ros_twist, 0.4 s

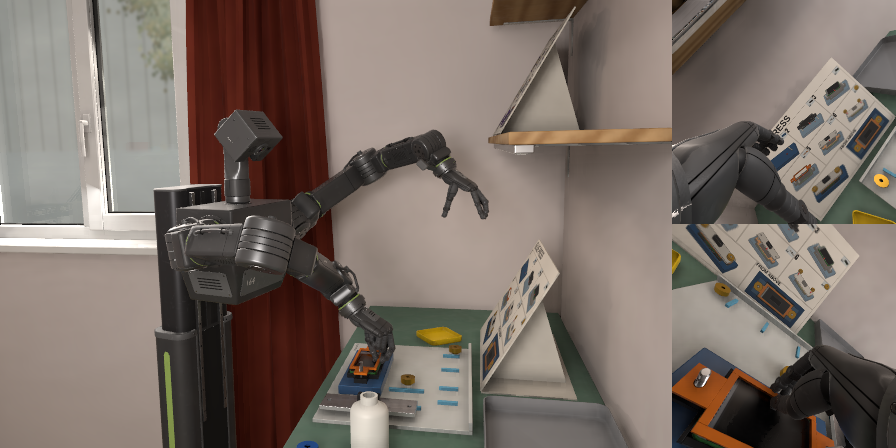R 450 -38 56, 2 3 -100, 99 10 3, 1, tips 12 31 105, 21 44 106, 6 46 105, -9 36 47, -18 35 42. L 558 270 344, 0 0 -100, -100 0 0, 81, tips 13 10 103, 18 -89 104, 3 -90 105, -11 -90 102, -24 -88 86. Base. Camera 939 -1207 527, -45 88 -13, 89 45 -2

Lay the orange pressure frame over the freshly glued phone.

right_twist: {linear: {x: 0.000, y: 0.000, z: 0.000}, angular: {x: 0.00, y: 0.00, z: 0.00}}
right_gripper: {position: 0.004}
right_thumb: {thumb_x: -0.009, thumb_y: -0.041, thumb_z: 0.013}
right_index: {index_x: 0.005, index_y: 0.024, index_z: 0.009}
right_middle: {middle_x: 0.003, middle_y: 0.018, middle_z: 0.008}
right_ring: {ring_x: 0.000, ring_y: 0.000, ring_z: 0.000}
right_little: {little_x: 0.000, little_y: 0.000, little_z: 0.000}
left_twist: {linear: {x: 0.000, y: 0.000, z: 0.000}, angular: {x: 0.00, y: 0.00, z: 0.00}}
left_gripper: {position: 0.081}
left_thumb: {thumb_x: 0.000, thumb_y: 0.000, thumb_z: 0.000}
left_index: {index_x: 0.000, index_y: 0.000, index_z: 0.000}
left_middle: {middle_x: 0.000, middle_y: 0.000, middle_z: 0.000}
left_ring: {ring_x: 0.000, ring_y: 0.000, ring_z: 0.000}
left_little: {little_x: 0.000, little_y: 0.000, little_z: 0.000}
cmd_vel: {linear: {x: 0.000, y: 0.000}, angular: {z: 0.000}}
